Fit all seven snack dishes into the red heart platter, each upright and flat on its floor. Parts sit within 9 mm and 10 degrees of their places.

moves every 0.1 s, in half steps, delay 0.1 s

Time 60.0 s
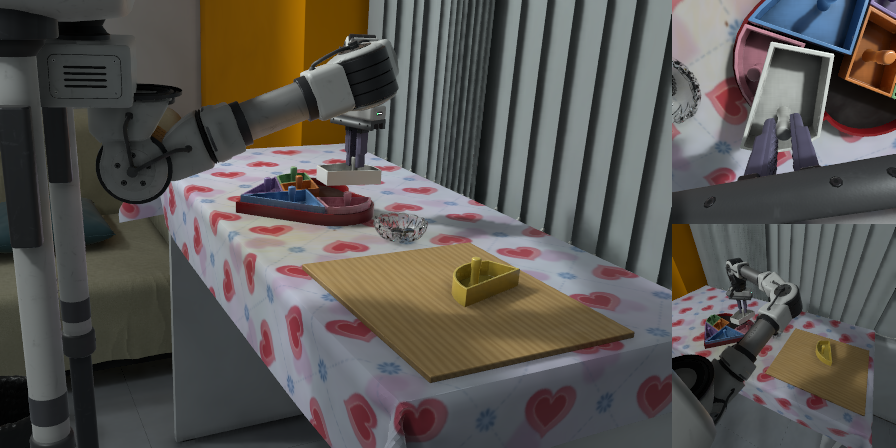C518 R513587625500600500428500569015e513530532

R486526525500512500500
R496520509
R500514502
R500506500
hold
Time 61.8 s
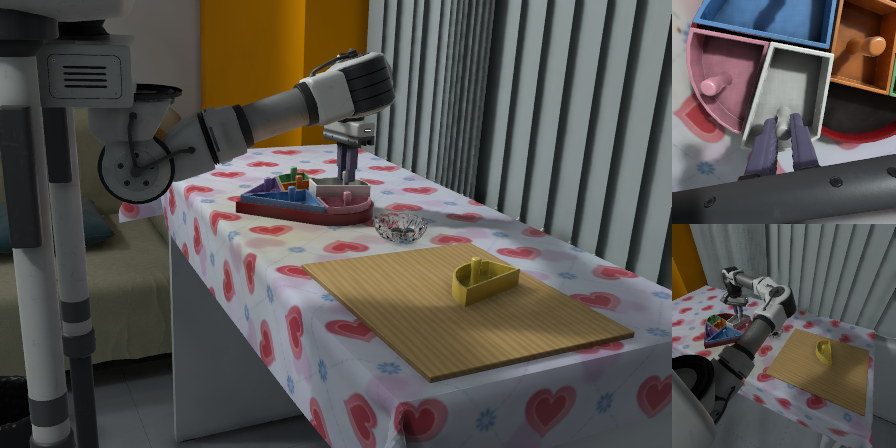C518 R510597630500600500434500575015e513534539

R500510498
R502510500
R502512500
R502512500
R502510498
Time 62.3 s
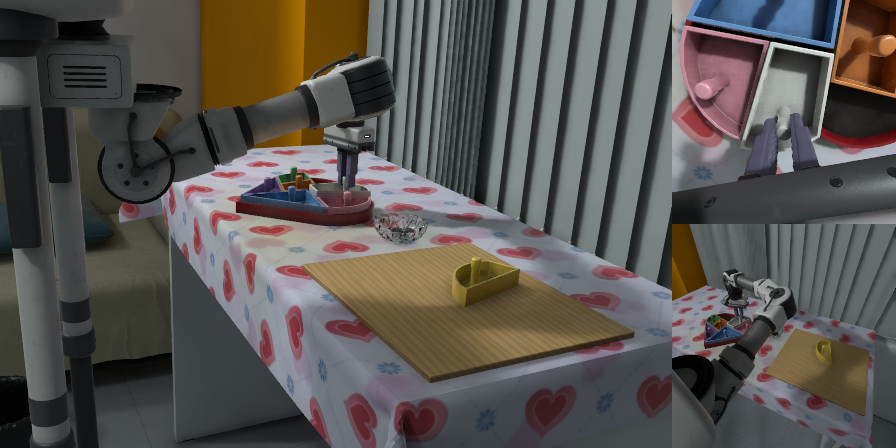C518 R511600629500600500434500575015e513536539

R502510498
R500510498
R500506500
R500502500498500500523
hold
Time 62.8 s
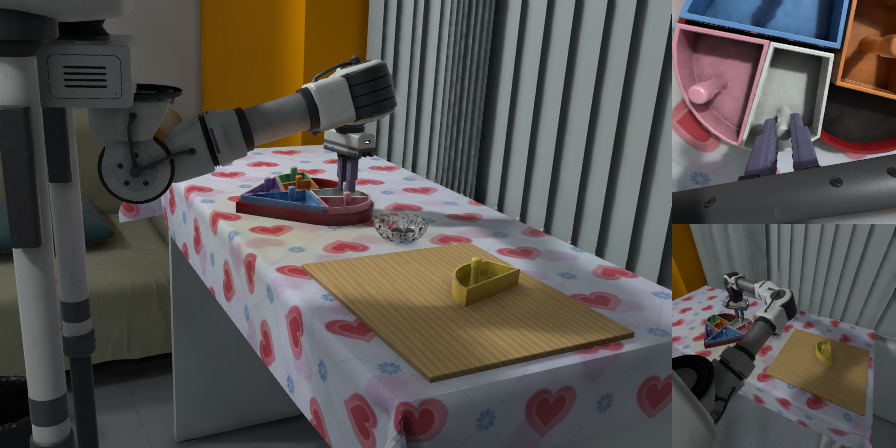C518 R511602629500600500434500575015e513537538

hold
hold
hold
hold
hold
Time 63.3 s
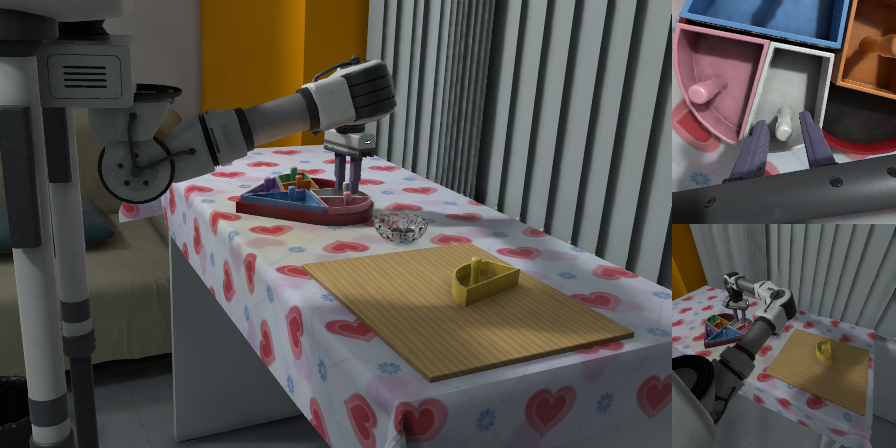C518 R511603629500600499434500575038e513537539

hold
R500490500
R500478500
R500462500
R501452496
R509450482
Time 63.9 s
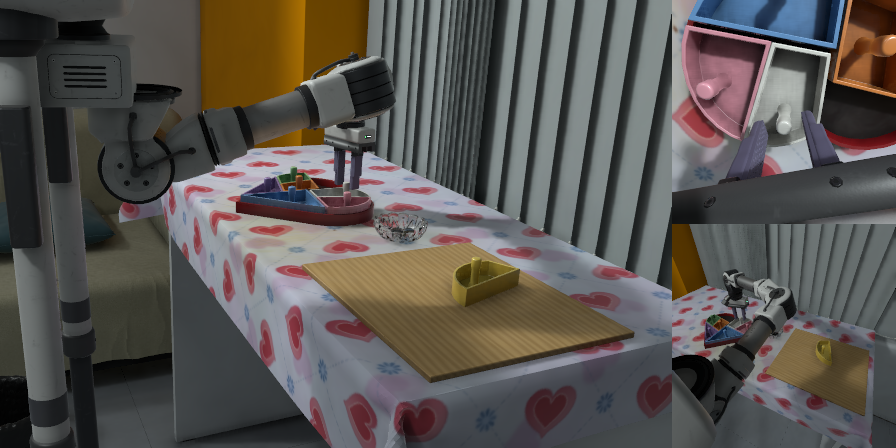C518 R511599629500600499434501575038e513535539

R518456464500496500500
R529470436500492500500e512492435
R540484407500490500500e523516408
R552496384500490500500e523524386
R556500374500488500500
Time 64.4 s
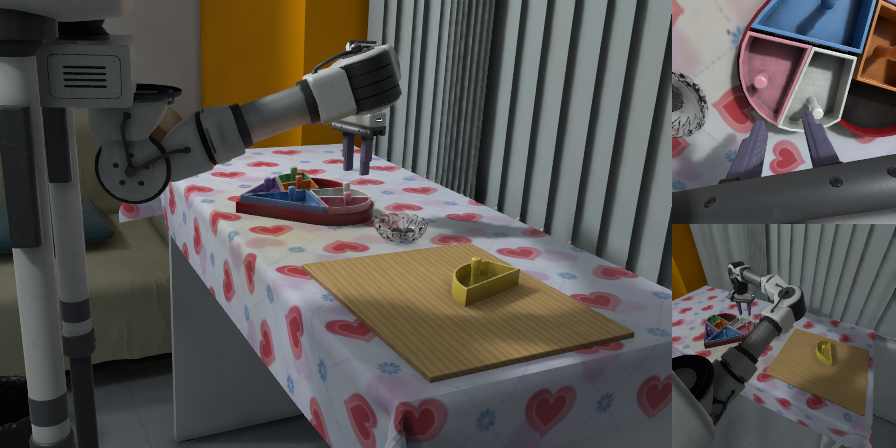C518 R516589617500600499431501572038e515532526

R557500369500486500500
R556498367500486500500
R558500367500486500500
R559500369500486500500
R557502369498486500500
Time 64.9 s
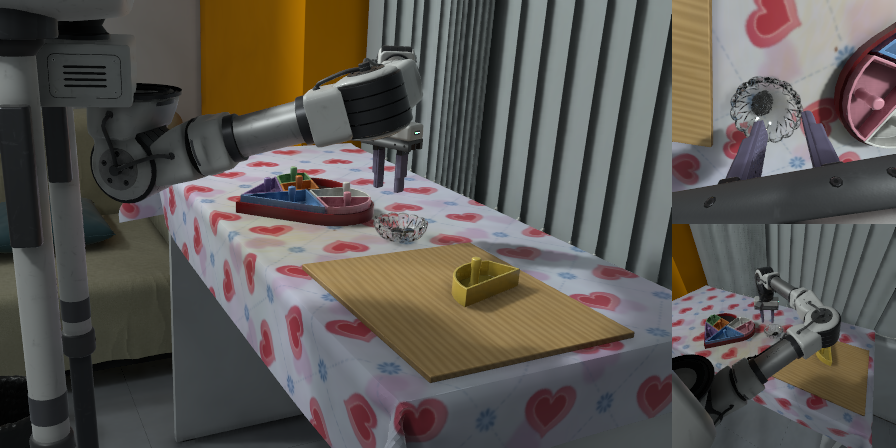C518 R533589581501600500422500563038e513536489

R556500367498486500500
R556500367500486500500
R558500367500486500500e458506416
R559502369498488500500e458506427
R557504371498488500500e460510436
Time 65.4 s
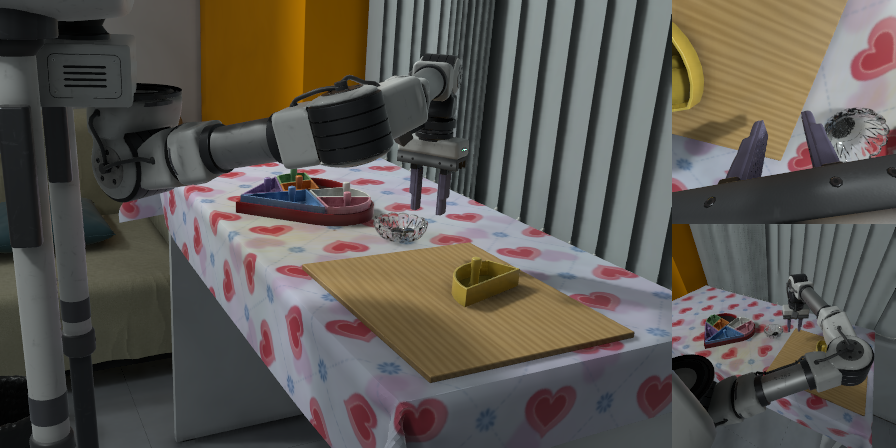C518 R546589551500600501415500553038e506538469

R552508378500488500500
R547512392500488500500
R536516420500492500500
R523518447498494500500
R511514473
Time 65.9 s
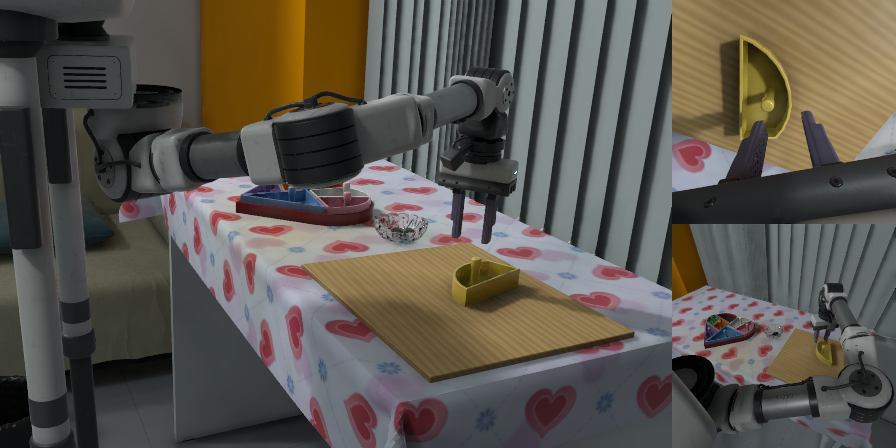C518 R559591522500600501411500545038e497542456

R506510489
hold
R500502502
hold
hold
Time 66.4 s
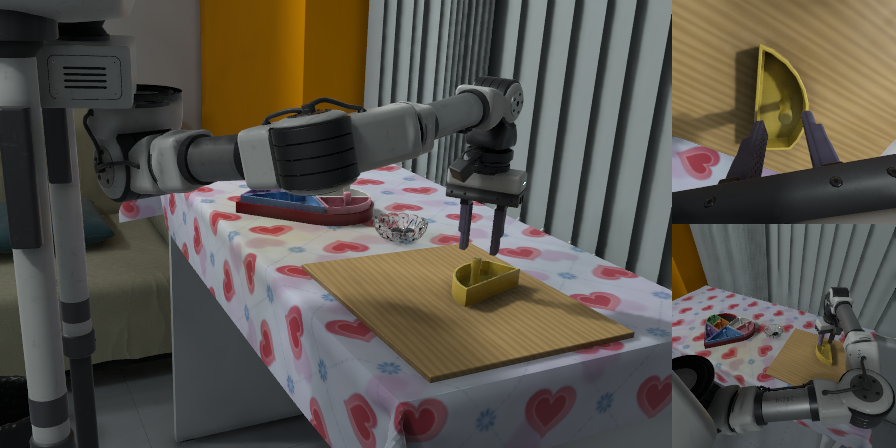C518 R561594519500600500410500544038e497543455

R498506500
R498514500
R498524498
R500528498
R500530500
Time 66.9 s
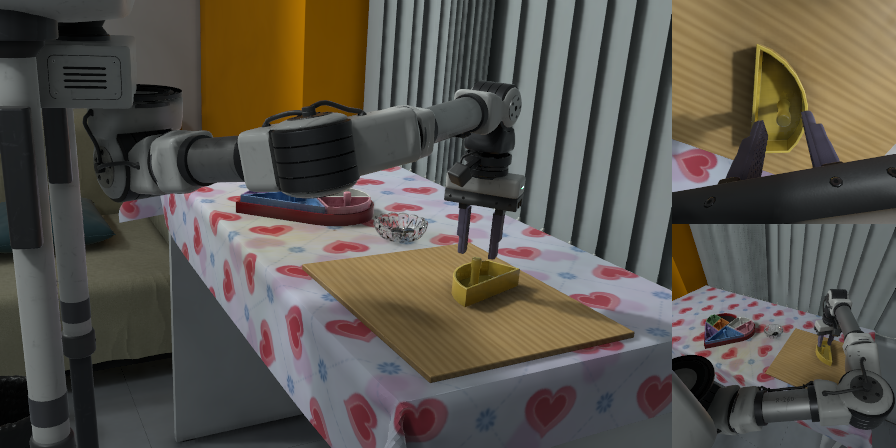C518 R560597519500600500410500544038e497545454

R500526500502500500470
R500518500
R500508500500500500500
hold
R500500500
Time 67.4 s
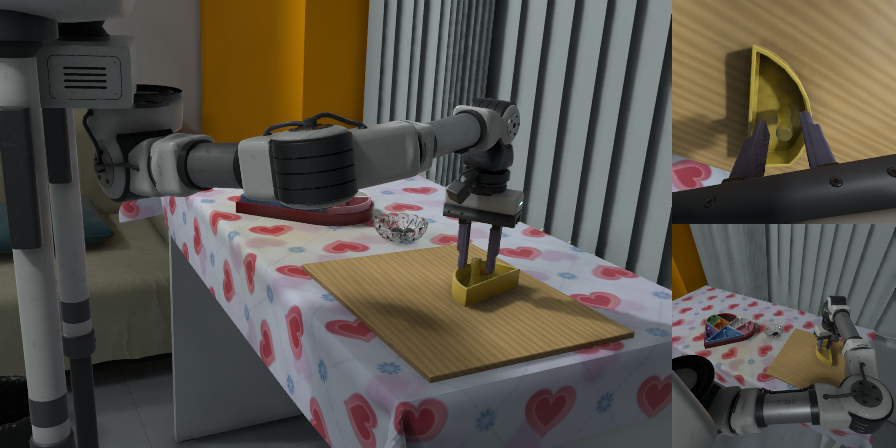C518 R560602519500600500410500544026e497547454

hold
hold
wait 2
R500490500
R500476500
R500456500
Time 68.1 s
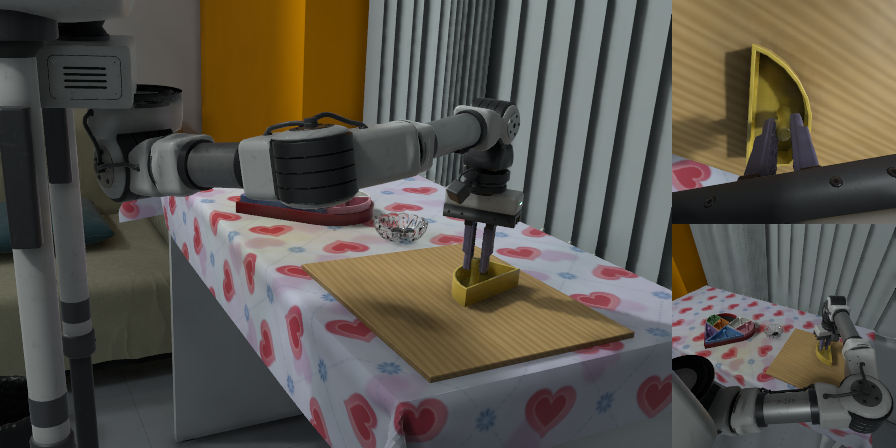C518 R560601519500600500410500544015e497547454

R497444505500502500500
R493438518500506500500
R486440533500514500500
R475452562500526500500
R463468586500538500500
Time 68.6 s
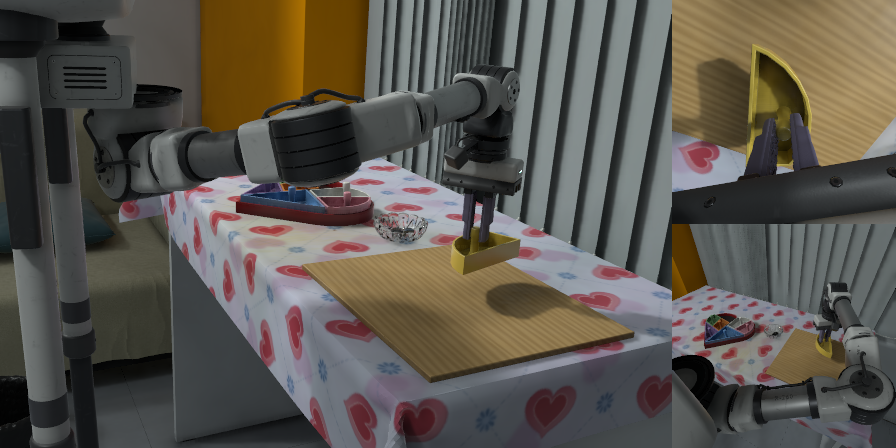C518 R558587523500600500413500550015e497538458

R455484608500546500500
R451494619500552500500
R448500624500554500500
R448500624500554500500
R446498624500554500500e541498578
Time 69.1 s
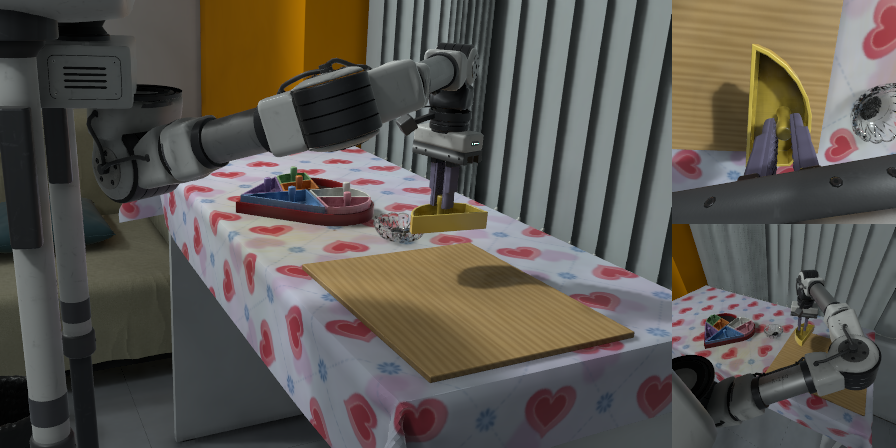C518 R548584548500600500438500578015e503532469

R448498624500554500500e542508584
R448500624500556500500e535498591
R448500624500556500500e530500596
R448498624502554500500e529508602
R448500624502554500500e522506606
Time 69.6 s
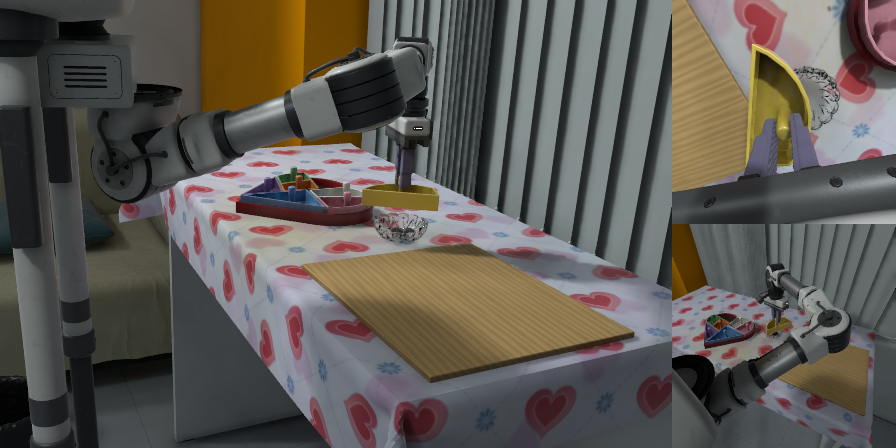C518 R534584580500600499481501598015e512531492

R448498624500554500500
R446498622500554500500
R448498624500554500500e500508618
R450500623500556500500e494516619
R448500624500556500500e484514619
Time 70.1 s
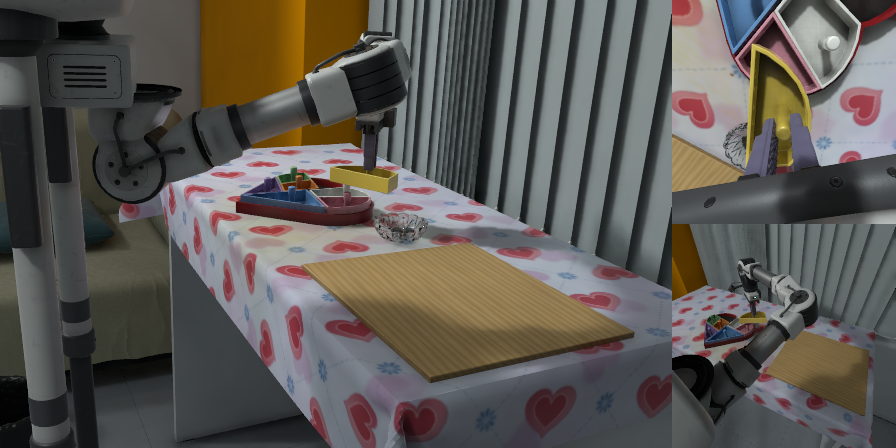C518 R519584614499600500533501595015e515532527

R448500622500554498500
R447506620500552498500
R450512615502550500500
R460520599502544500500
R468526577502536500500
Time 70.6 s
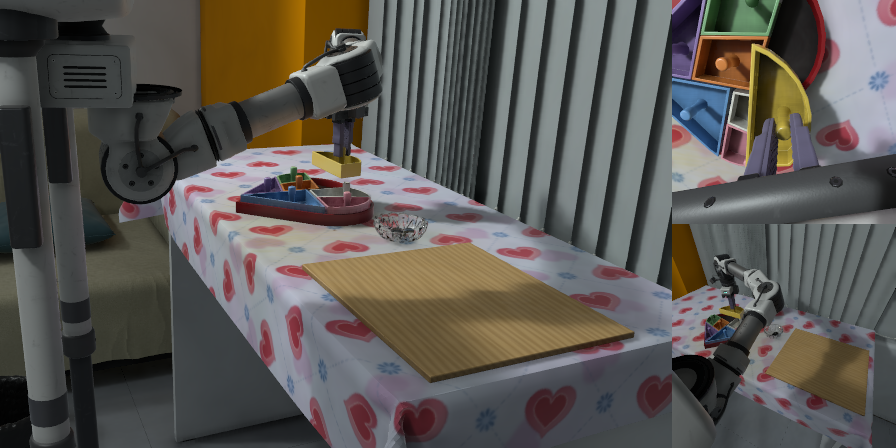C518 R506586642500600499568501573015e507533551

R481528548500522500500
R492526524500512500500
R500520508
R500514502
hold
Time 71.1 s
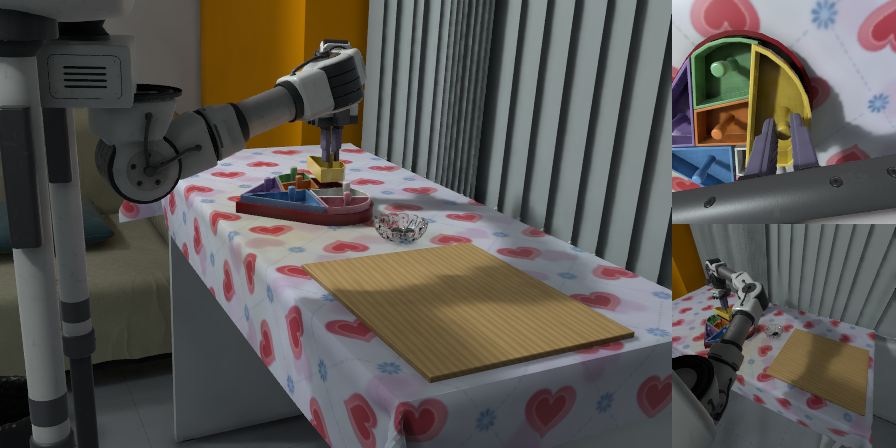C518 R501592653500600500581500559015e502537563

hold
hold
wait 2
R500502500
R502506502502500500500
R502508502
